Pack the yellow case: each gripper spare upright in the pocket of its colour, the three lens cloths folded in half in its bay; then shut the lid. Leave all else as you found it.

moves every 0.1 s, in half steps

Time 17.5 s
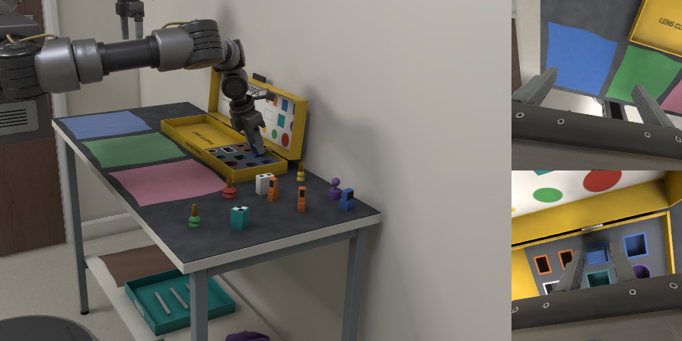C521 R505646671531594516548500412040e468560605 L404586762500600500551500414110e341509753

hold
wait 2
R498494500
R498484500
R500470500500500502500e498478498
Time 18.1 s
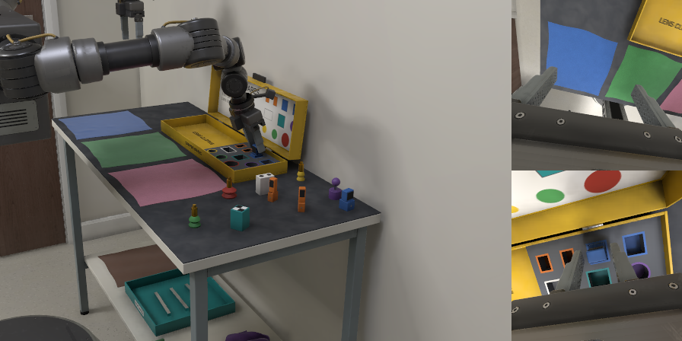C521 R505645671531594516548500412040e468559605 L404586762500600500551500414110e341509753

R500460498e496468496
R501456490
R501458480500496500497
R506468460500492502500
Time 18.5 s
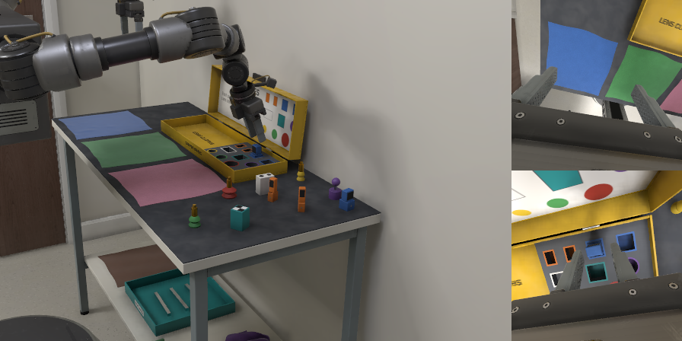C521 R505635669530594517549500413040e468553602 L404586762500600500551500414110e341509753

R508480440500490502500
R511492423500488500500
R511496413500484500500
R512500409500482500500e510492400
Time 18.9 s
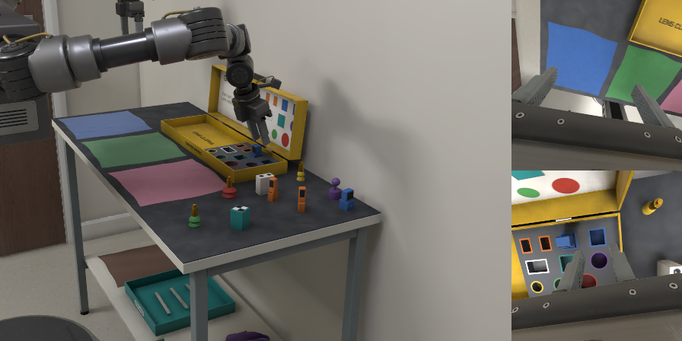C521 R507634655528594519556500417037e471551586 L404586762500600500551500414110e341509753

R512500411500484500497e504492404
R511500413500484500500e500496406
R510500410500484500500e496500408
R510500410500484500500
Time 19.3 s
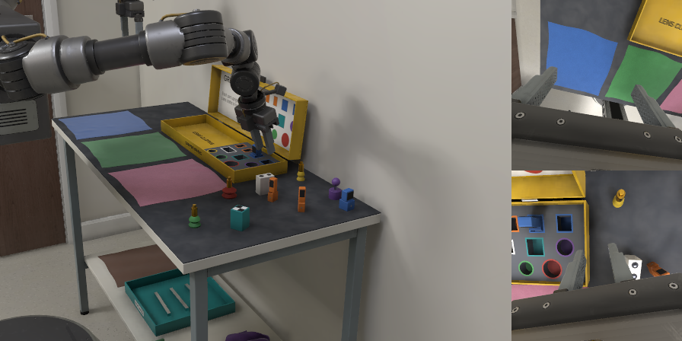C521 R509634637526594523565500424034e471550567 L404586762500600500551500414110e341509754

R512500411500484502500
R512500411500484502500
R511502413500484500497
R509500416500486500497
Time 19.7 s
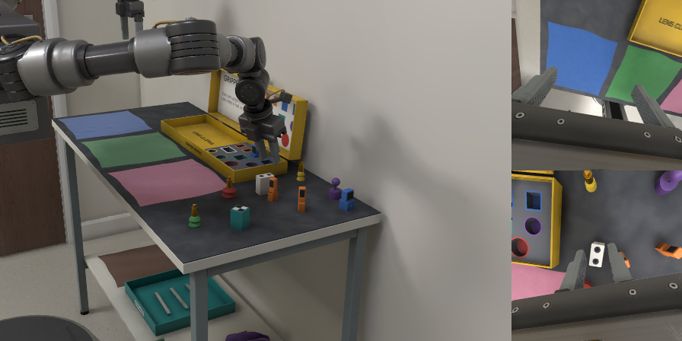C521 R511634619523594525574500432032e468551549 L404586762500600500551500414110e341509753

R509500424500488500500e480500439
R507500444500490500500
R504500464500494500500
R501500482
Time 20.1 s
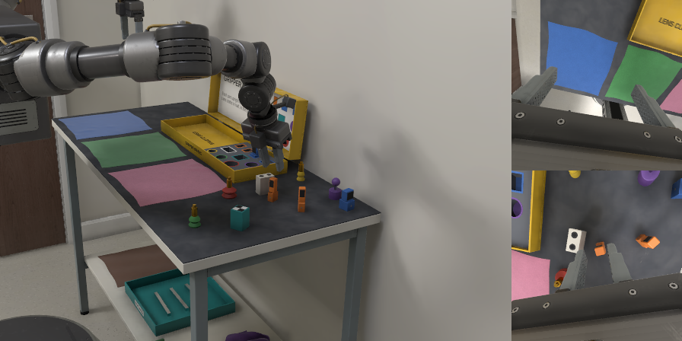C521 R513634606521594527578501438031e465552539 L404586762500600500551500414110e341509754

R500500494
hold
hold
R500500500500498500500
hold
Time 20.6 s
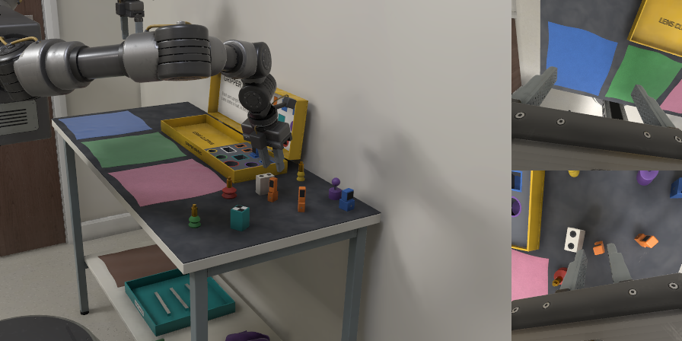C521 R513634606521594527579501438031e465552538 L404586762500600500551500414110e341509754

R500500500500500500500
R500504500
R500510500500498500500
R500522500500496500500
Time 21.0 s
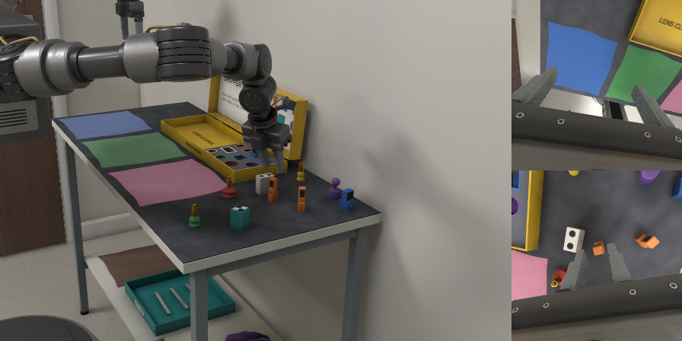C521 R513636606520594527579501439031e465552539 L404586762500600500551500414110e341509754

R500534500500496500500
R500542500500496500500
R500542500
R500534502
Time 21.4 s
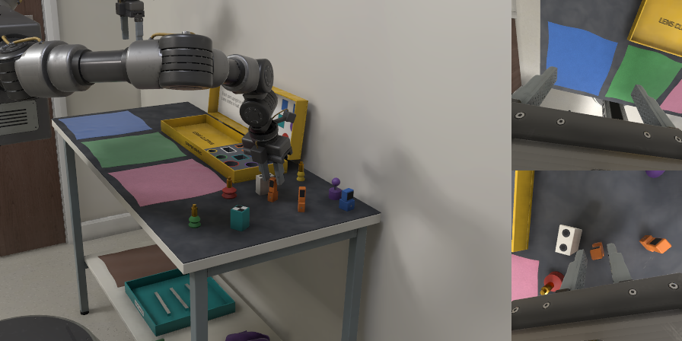C521 R513644606520594528581501441031e466556539 L404586762500600500551500414110e341509754

R500522502
R500512500
R500504500
hold
hold
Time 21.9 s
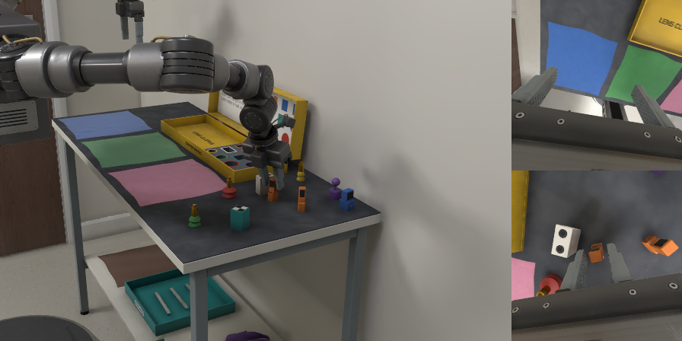C521 R513646606520594528581501441031e466558540 L404586762500600500551500414110e341509754

R500500500498500498495
hold
R500500500500500500500
R500500500500500500495
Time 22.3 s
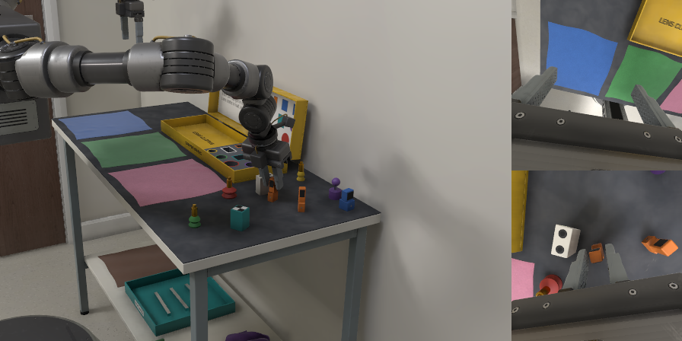C521 R513646606520594527581500441026e466558540 L404586762500600500551500414110e341509754

R500500498500500500500
R498500500500500500495
hold
R500498500500500500495
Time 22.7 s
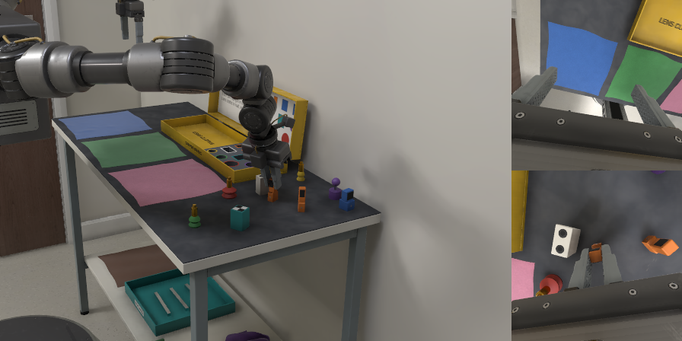C521 R513646606520594527581500441016e466558540 L404586762500600500551500414110e342509754

hold
hold
R500500500
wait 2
R500490500500500500505
R500478500
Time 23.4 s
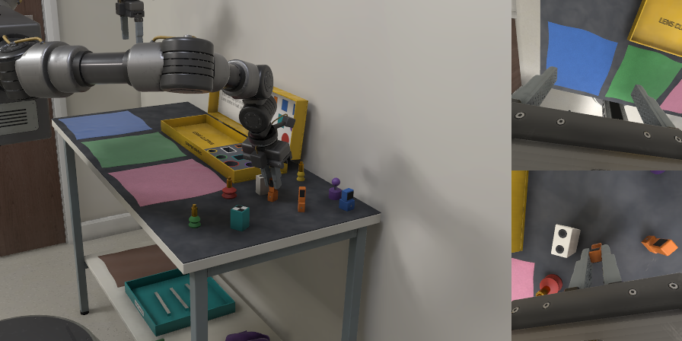C521 R513646606520594527581500441015e466558540 L404586762500600500551500414110e341509754

R500460500
R498446500e492468494
R498440504e494464500
R495440514500502500500e496466506
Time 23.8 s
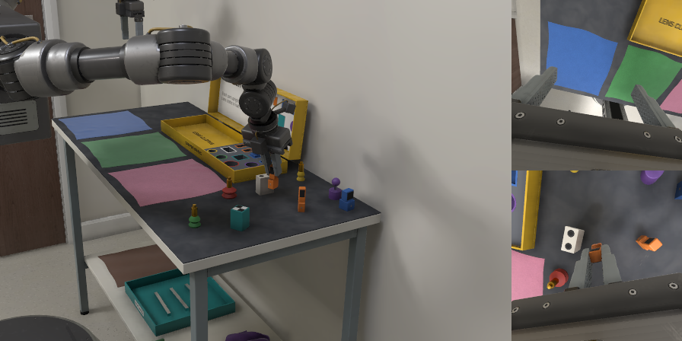C521 R513636606521594528581500441015e465553539 L404586762500600500551500414110e342509754

R492452534500504500500
R487468553500508502500
R483484573500510500500
R481494587500512500500
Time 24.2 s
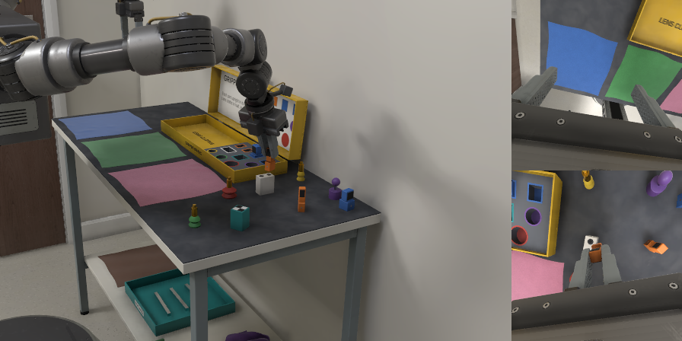C521 R511629616522594527578500437015e467548546 L404586762500600500551500414110e341509753

R478498593500514500500
R476498595500514500500e515484585
R476498593500514500500
R478498593500514500500
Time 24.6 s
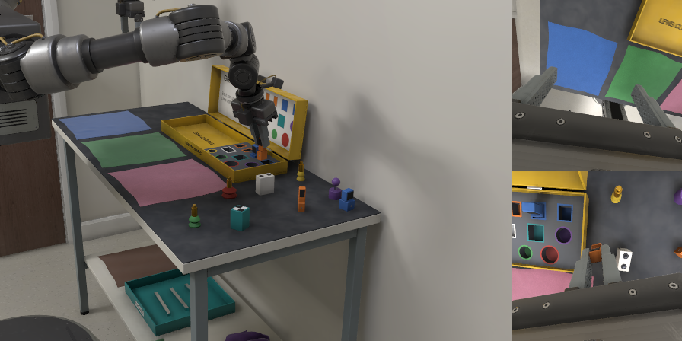C521 R506628635524594524571500430015e470546563 L404586762500600500551500414110e342509753

R478500593500514500500
R478500591500514500500
R476498593502514500500
R476498593502514500500e490494596
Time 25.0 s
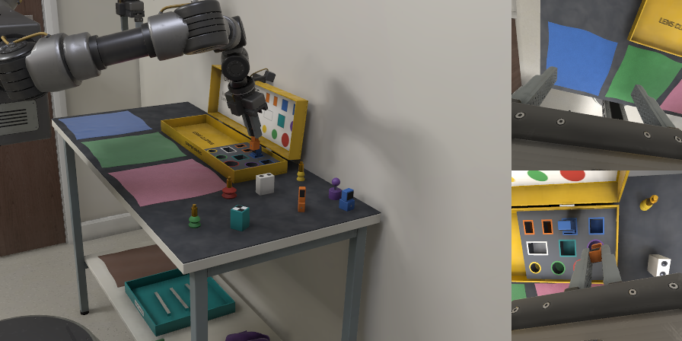C521 R502628654526594522564500423015e470546582 L404586762500600500551500414110e342509753

R476498593500514498500
R478496593500514498500
R476498593500514500500
R478500589500512500500
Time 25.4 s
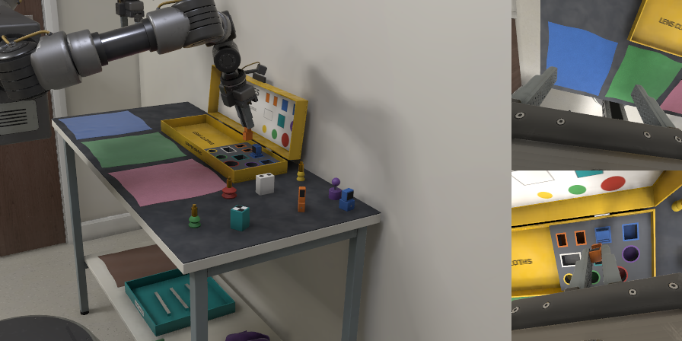C521 R497628673528594519555500417015e467546602 L404586762500600500551500414110e342509754

R479502587500512500500
R481504579500512498500
R486514561502508498500
R492528540502506500500
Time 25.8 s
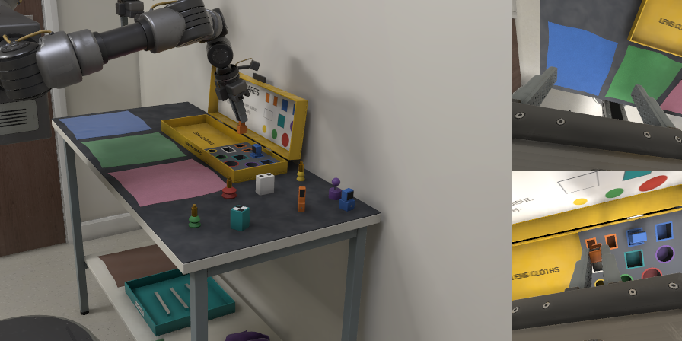C521 R493629689530594517549500413015e460549619 L404586762500600500551500414110e342509753

R499536520e488518531
R502538508e495520520
R502530504
R500520502
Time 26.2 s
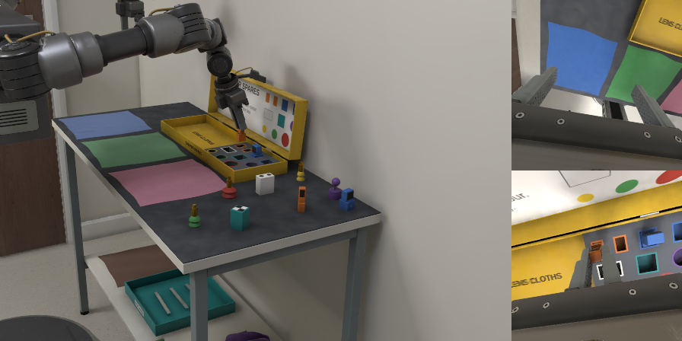C521 R493636692530594517548501412015e459554623 L404586762500600500551500414110e342509754

hold
R500502500
R500500500
hold
hold
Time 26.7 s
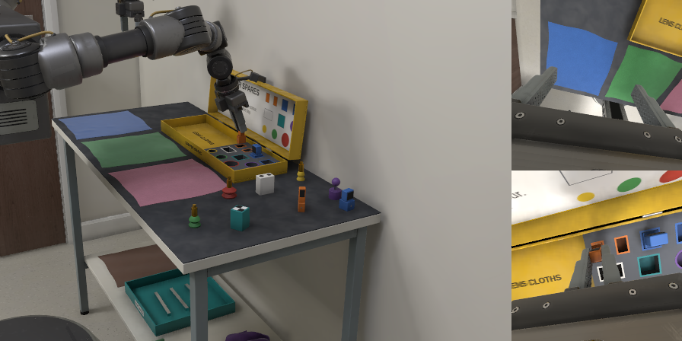C521 R493637692530594517548501412015e459555624 L404586762500600500551500414110e341509754

R500502500498500500500
R500506500
R500512500
R500514500500500498500
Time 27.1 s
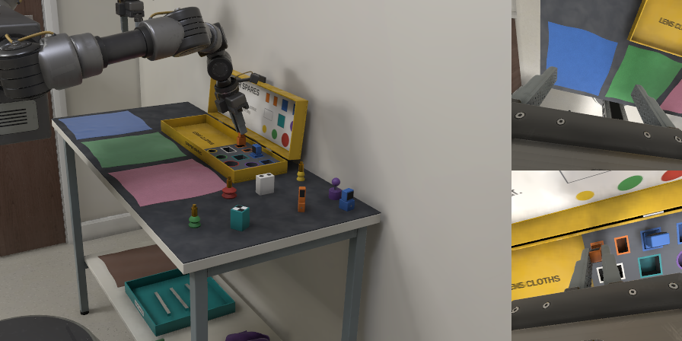C521 R493639692530594516548500412015e459556624 L404586762500600500551500414110e341509754

R500516500
R498516498
R498518498
R502522500
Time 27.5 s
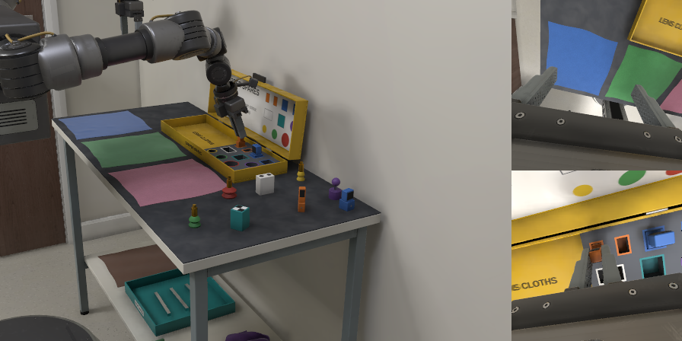C521 R493642692530594516548500412015e459558624 L404586762500600500551500414110e341509754

R502516500
R500508500
R500502500
hold
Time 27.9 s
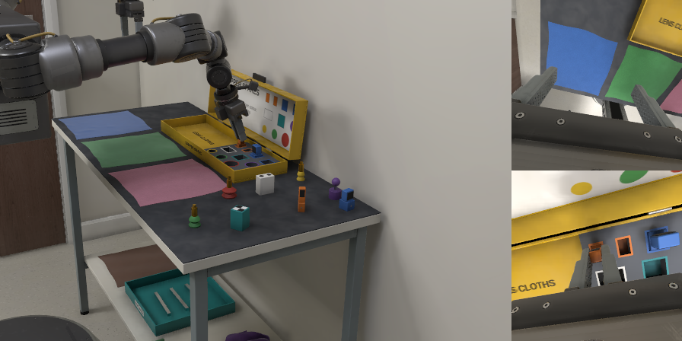C521 R493644692530594516548500412015e459559625 L404586762500600500551500414110e341509754

hold
R500500500500500500513
R500500500
hold
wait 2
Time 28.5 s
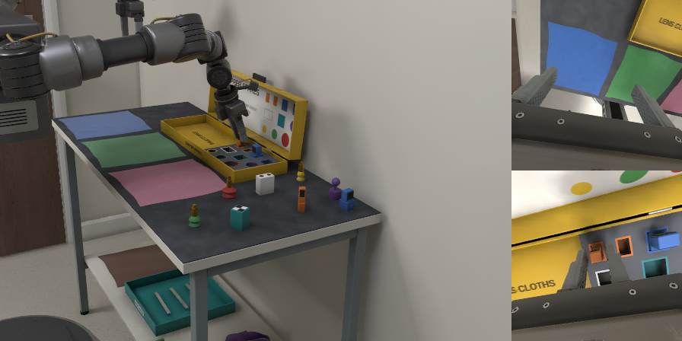C521 R493644692531594516548500412028e459559625 L404586762500600500551500414110e341509754

hold
hold
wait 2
R500492500
R500482500
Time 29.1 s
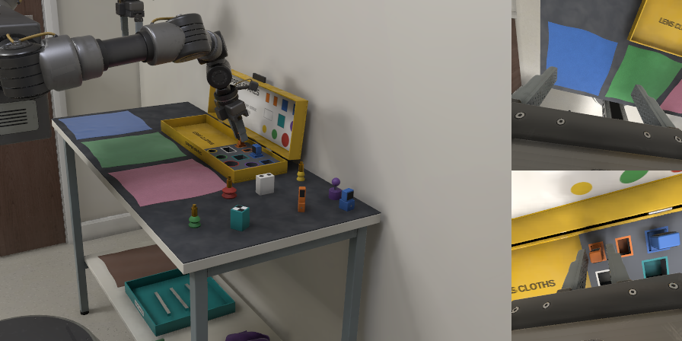C521 R493644692531594516548500412028e459559625 L404586762500600500551500414110e341509754

R500468500
R500456498
R502452492500498500500
R507456480500494500500
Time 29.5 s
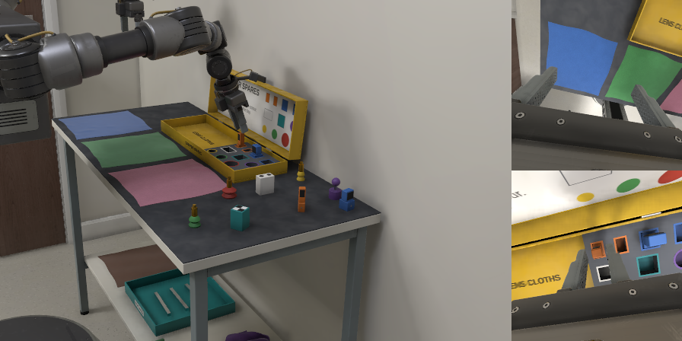C521 R493636692531594516548500412028e459554623 L404586762500600500551500414110e342509754

R514468461500488500500e519466455
R522480441498482502500
R529492426500478502500
R531498416500474500503
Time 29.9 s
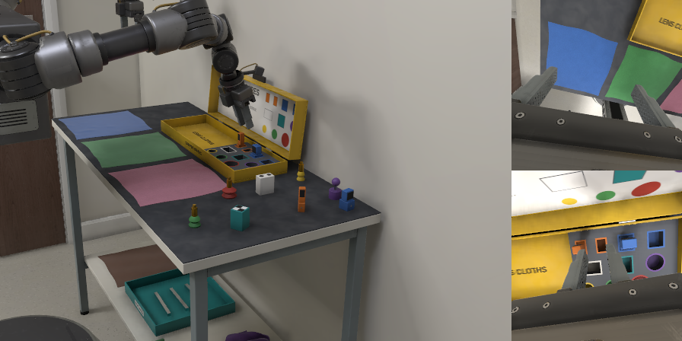C521 R498631681528594519558499418028e464549611 L404586762500600500551500414110e341509754

R531502414500472500500
R531502414500472500500
R531502414500472502500e520496405
R531502412500472502500e514492409
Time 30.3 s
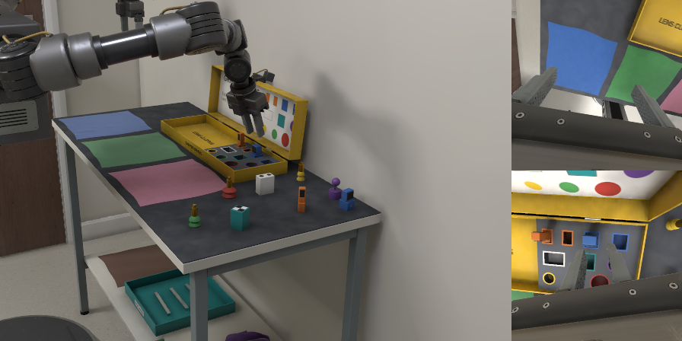C521 R504632664524594525573500431031e470548590 L404586762500600500551500414110e341509754

R531502412500472500500
R531502414500472500500
R531502414500472500500
R531502414500474500500
